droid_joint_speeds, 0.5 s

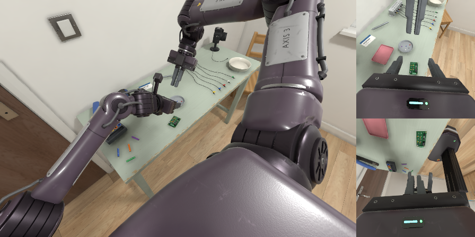R joints -39 126 15 78 -60 68 -3, 474 -403 233, -10 58 -81, -94 -32 -11, 6. L joints 59 -13 -69 73 -47 -31 -115, 445 -348 182, 22 -74 -64, -96 -28 -1, 69. Torso joints 728. Camera 111 -59 632, 43 -44 -79, -71 -71 0

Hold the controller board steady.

[-0.12, 0.07, 0.03, -0.10, 0.02, 0.10, 0.06, 0.93, 0.01, -0.06, -0.02, -0.11, 0.03, 0.01, -0.01, 0.37, 0.000]
